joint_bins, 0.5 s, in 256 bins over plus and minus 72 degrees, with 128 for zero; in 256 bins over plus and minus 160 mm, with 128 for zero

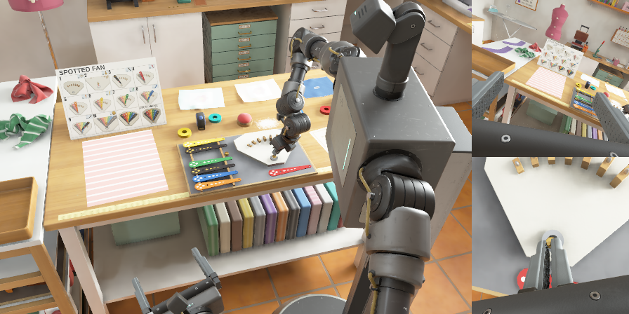R joints 46 74 -110 131 -36 -71 -7, 244 -465 68, 28 -33 -90, -76 -64 0, 5. L joints 15 59 18 108 -60 31 -110, 508 377 475, 52 -85 -9, -85 -52 9, 110. Torso joints 909. Camera 372 832 1152, 2 -76 -65, -100 -3 1

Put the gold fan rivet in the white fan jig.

125 129 127 127 139 128 118 0 128 128 128 128 128 128 128 255 128
